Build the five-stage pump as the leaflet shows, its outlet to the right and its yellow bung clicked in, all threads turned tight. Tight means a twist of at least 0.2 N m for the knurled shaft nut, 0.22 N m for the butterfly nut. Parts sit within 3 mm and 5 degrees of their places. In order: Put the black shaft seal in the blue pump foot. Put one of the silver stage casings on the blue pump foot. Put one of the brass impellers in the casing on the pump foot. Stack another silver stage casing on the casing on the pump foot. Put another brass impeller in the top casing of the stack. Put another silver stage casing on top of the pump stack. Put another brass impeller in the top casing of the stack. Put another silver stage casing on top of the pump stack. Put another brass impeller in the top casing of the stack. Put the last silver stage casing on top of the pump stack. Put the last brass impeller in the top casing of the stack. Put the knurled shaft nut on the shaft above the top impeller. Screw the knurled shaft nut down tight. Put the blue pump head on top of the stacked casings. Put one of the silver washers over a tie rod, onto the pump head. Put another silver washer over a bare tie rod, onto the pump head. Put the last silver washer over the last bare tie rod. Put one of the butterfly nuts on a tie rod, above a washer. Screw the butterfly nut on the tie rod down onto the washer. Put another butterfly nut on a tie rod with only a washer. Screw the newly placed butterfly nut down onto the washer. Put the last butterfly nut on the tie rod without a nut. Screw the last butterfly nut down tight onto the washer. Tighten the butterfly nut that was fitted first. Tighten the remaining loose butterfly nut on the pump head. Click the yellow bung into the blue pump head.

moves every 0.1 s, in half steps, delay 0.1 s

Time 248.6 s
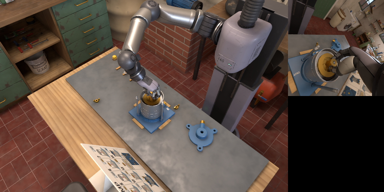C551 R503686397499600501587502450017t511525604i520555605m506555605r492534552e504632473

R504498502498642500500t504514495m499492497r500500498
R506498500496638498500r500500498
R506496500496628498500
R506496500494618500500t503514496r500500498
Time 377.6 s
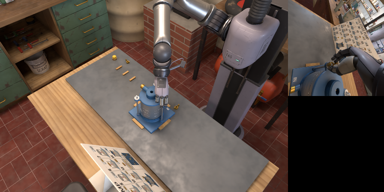C551 R515681384500600502485502401017t511524604i520554605m505555605r492533555e525612475

R498494504498636502500
R496492502498644504500t502501500e676444363
R494494502498652506500t502501500m500497500e642484376
R496494502498654506500
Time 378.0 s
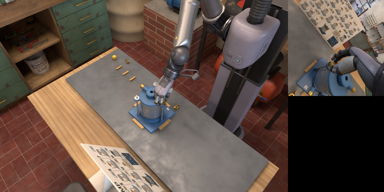C551 R515681384502600502424502435017t512525604i520554605m506555605r492533555e552592456

R500496502500654504500e546536404
R504498502500652502500e504554416
R506500500500652502500t500501500e470568426
R506496500500640502500e452572438
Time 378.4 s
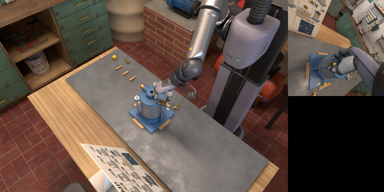C551 R514680384500600500401500514016t513525604i520554605m506554606r492533555e563596440

R506482500502602502500m499497498
R506470502502546500500
R504470502502474500500e496478528
R506478504500412500500e498450562
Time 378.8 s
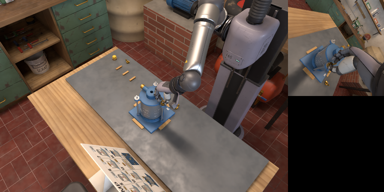C551 R514678384500600500427500568016t513525605i520554605m505553605r492533555e558604434

R504488504500372500500m500499500e492438586
R504496502500354500500m500502501e478444602
R504498500500350498500
R506500500500348498500
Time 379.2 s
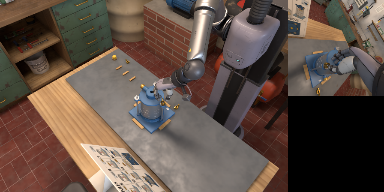C551 R514676384500600501401500510015t513525605i520554605m505552605r492533555e555595448

R506500500500348498500t500499500e416500620
R506500500500350500500
R504498500498356500500
R502498498498364500500
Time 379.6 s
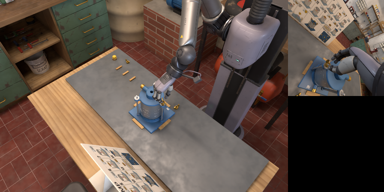C551 R515676384501600502419501442016t513525605i520554605m505553605r492533555e546595462

R500498498498370500500
R496498500498372500500
R496500502498370498500
R496500502500364498500
